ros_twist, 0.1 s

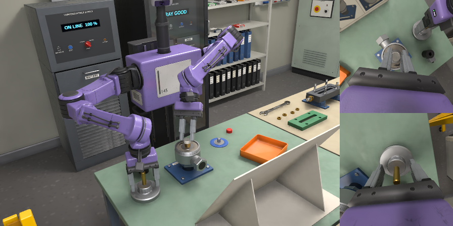R 534 -391 39, 0 0 -100, -30 -95 0, 70. L 518 -205 140, 37 -38 -85, -71 -70 0, 25. Camera 1247 -691 666, -78 45 -44, 53 85 -7

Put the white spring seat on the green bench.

right_twist: {linear: {x: -0.002, y: 0.003, z: 0.175}, angular: {x: 0.00, y: 0.00, z: 0.00}}
right_gripper: {position: 0.070}
left_twist: {linear: {x: -0.049, y: 0.055, z: 0.094}, angular: {x: 0.00, y: 0.00, z: 0.00}}
left_gripper: {position: 0.000}
